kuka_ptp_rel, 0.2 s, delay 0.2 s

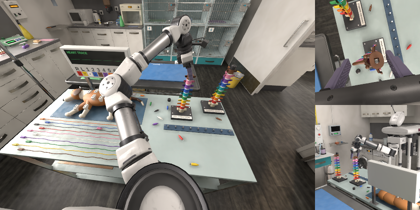R joints -37 99 66 82 68 98 38, 780 -117 312, -1 -38 -93, -100 1 1, 74. Torso joints 635. Base. Camera 250 8 607, 69 7 -72, 10 -100 0

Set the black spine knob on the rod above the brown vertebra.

PTP_REL {A1 -0.01, A2 0.80, A3 -0.60, A4 -1.06, A5 -0.58, A6 0.91, A7 0.44}
GRIP(77.7)
